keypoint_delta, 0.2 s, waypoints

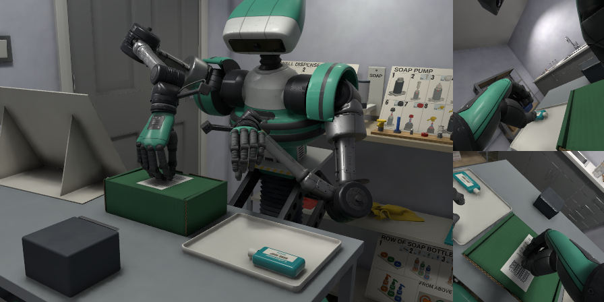R -126 308 979, 18 97 16, -37 22 -90, 6, tips 15 36 125, 21 58 125, 4 57 125, -12 58 122, -28 60 110. L 30 279 913, -3 69 -72, 3 72 69, 18, tips 15 -30 125, 21 -63 125, 4 -63 125, -12 -64 121, -27 -66 109. Base. Camera 408, 0 25 97, 100 -2 0

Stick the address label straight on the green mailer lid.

R501512500498502496501500504t500500500i500501500m500500500r500500500l500500500 L500501499500502502500495497t500501500i500501500m500501500 B500500500
